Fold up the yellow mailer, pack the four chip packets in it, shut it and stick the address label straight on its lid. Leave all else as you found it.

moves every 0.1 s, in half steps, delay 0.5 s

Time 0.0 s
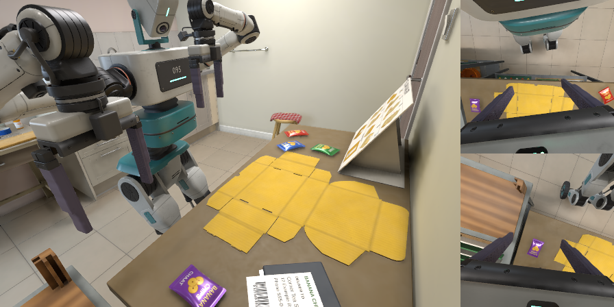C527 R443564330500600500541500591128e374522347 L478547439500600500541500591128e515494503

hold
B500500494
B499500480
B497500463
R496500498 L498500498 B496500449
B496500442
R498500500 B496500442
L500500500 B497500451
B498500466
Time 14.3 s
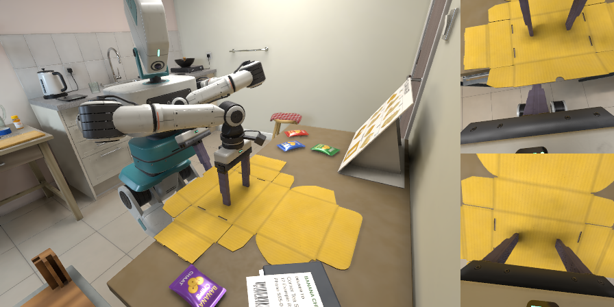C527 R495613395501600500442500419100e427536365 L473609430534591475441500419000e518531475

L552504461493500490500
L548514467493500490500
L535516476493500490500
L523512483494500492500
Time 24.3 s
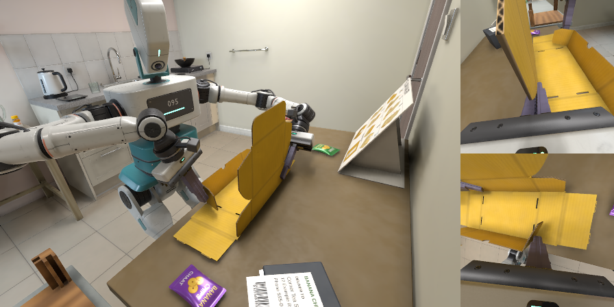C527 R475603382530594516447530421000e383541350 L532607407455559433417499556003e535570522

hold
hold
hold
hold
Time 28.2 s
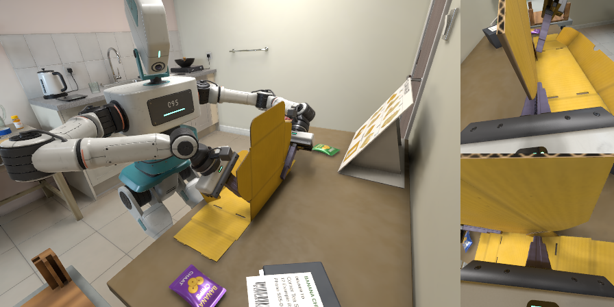C527 R506606378559579516452550428000e394547350 L532607407455559433417499556003e535571522

R459500484e458492496
R436498471498502500500e434502495
R436486465488504499500
R450470467476504497500
R465454476464508498500
R477442487454512496540
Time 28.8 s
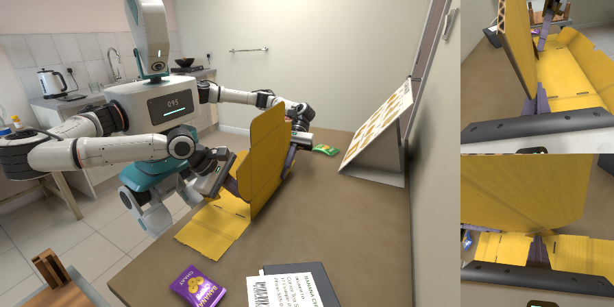C527 R502606376559579516452550428000e389546349 L532607407455559433417499556003e535570522

R486448499454512496540
R492462504460508496540
R499482510468504496540
R503496516474504495540
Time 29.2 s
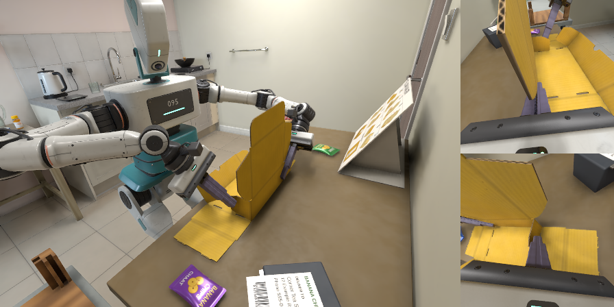C527 R490597369561579495449534421000e377543350 L532607407455559433417500556003e535570522

R505500518476502495540
R505502518476502495519e544486504
R503502514482502497500
R503500510488500499500
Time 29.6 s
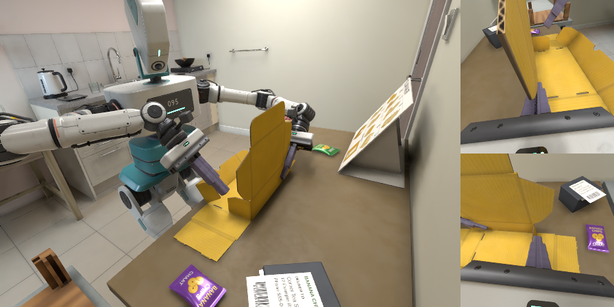C527 R488590370563571469445513417025e381537350 L532607407455559433417500556003e535570522

R502500506494500498500
hold
hold
R498520500498500498485
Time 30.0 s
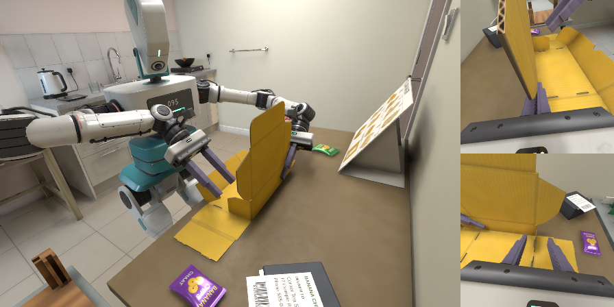C527 R489590374565563458444502417055e391535351 L532607407455559433417500556003e535570522

R498540502496500496500
R498558504496500492500
R498570504493498490500e516548493
R502568500494498492500e516544495
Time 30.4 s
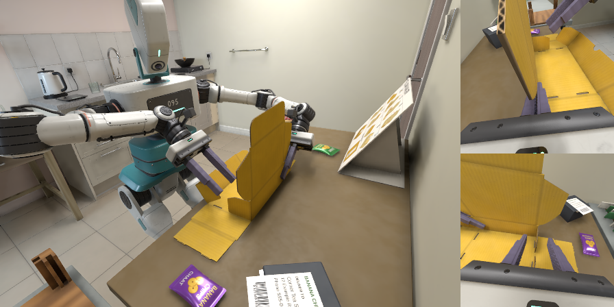C527 R489590375565562456444500417055e393535352 L532607407455559433417500556003e535570522

R508554496e516534499
R517532489
R525512485502500502500
R529500480504500504500
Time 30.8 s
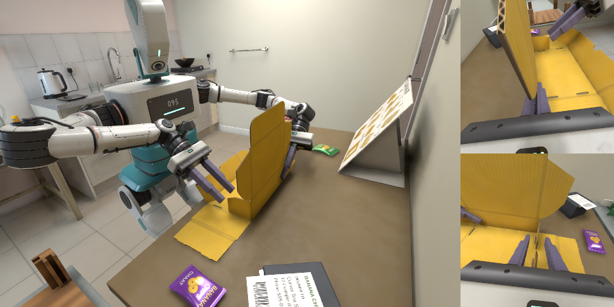C527 R489602375569556454445500417040e396543350 L532607407455559433417500556003e535570522

R531498478502500504482
R527500481
R519502485
R510500491
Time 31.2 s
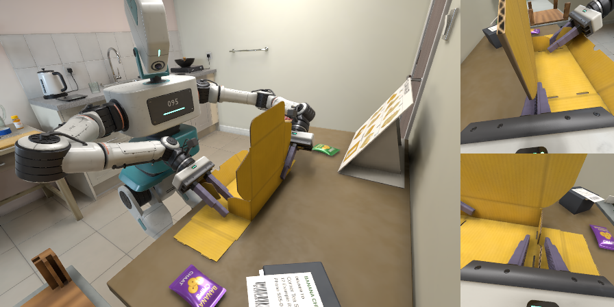C527 R492610373569556454445500416040e399548350 L532607407455559433417500556003e535570522

hold
R502500498
R502500498500500500500
hold
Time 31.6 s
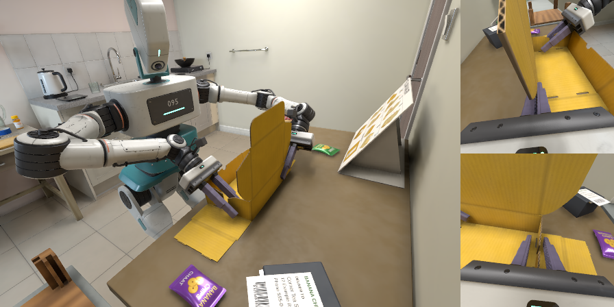C527 R497609370568558455445500416022e399546351 L532607407455559433417500556003e535570522

hold
hold
R504500498500500500494
R506500498
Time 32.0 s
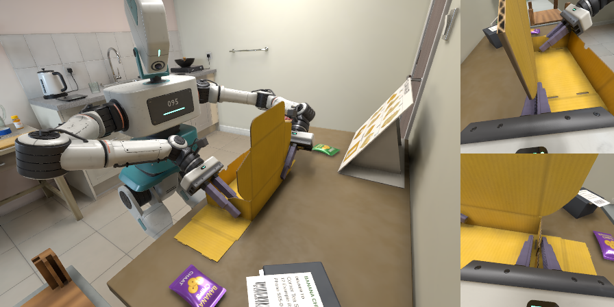C527 R497609369568558455445500416022e400547351 L532607407455559433417500556003e535570522

R506500498
R506502498
R504502498500502500500
hold
hold
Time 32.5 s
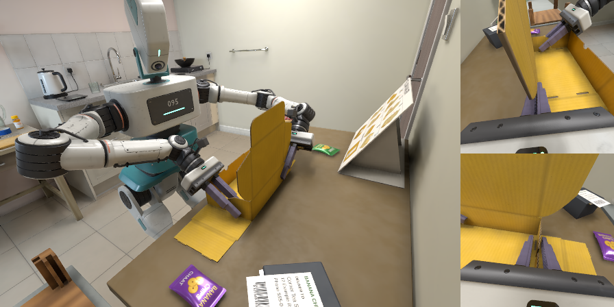C527 R498609369568558455445500416015e400546351 L532607407455559433417500556003e535570522

R500500498500500500484
Re502494502
R502500502
hold
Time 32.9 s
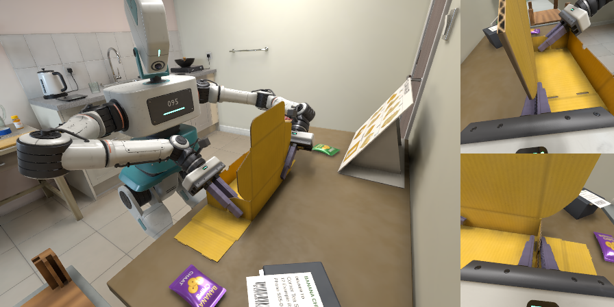C527 R499609369568558455445500417016e400547351 L532607407455559433417500556003e535570522

hold
hold
L500500500500500500500
hold
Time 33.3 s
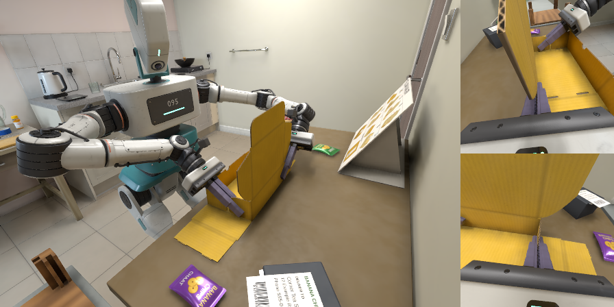C527 R498609368568558455444500417002e400546351 L532607407455559433417500556003e535570522

hold
hold
L500500500
hold
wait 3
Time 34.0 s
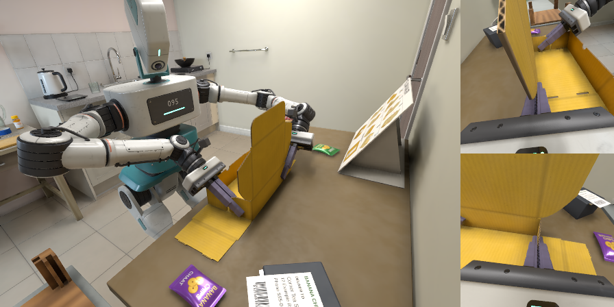C527 R499609369568558455444500417002e401546351 L532607407455559433417499556003e535570522

L500500500500500500527
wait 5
L504500508502498500500
L511498523506496498500
L526492545512492493500
